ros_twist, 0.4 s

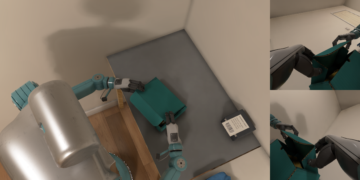R 476 -95 115, 54 67 -51, 33 39 86, 34, tips 15 22 124, 21 71 126, 4 70 125. L 480 107 115, 52 -70 -48, -32 36 -88, 28, tips 15 -25 125, 21 -69 126, 4 -68 126. Base. Camera 89 -273 1254, 30 32 -90, 73 -68 0

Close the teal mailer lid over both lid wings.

right_twist: {linear: {x: -0.003, y: -0.001, z: -0.009}, angular: {x: 0.00, y: -0.06, z: 0.00}}
right_gripper: {position: 0.033}
right_thumb: {thumb_x: 0.000, thumb_y: 0.000, thumb_z: 0.000}
right_index: {index_x: 0.000, index_y: 0.000, index_z: 0.000}
right_middle: {middle_x: 0.000, middle_y: 0.000, middle_z: 0.000}
left_twist: {linear: {x: -0.003, y: 0.000, z: -0.009}, angular: {x: 0.00, y: -0.06, z: 0.00}}
left_gripper: {position: 0.025}
left_thumb: {thumb_x: 0.000, thumb_y: 0.000, thumb_z: 0.000}
left_index: {index_x: 0.003, index_y: -0.001, index_z: -0.001}
left_middle: {middle_x: 0.000, middle_y: 0.000, middle_z: 0.000}
cmd_vel: {linear: {x: 0.000, y: 0.000}, angular: {z: 0.000}}
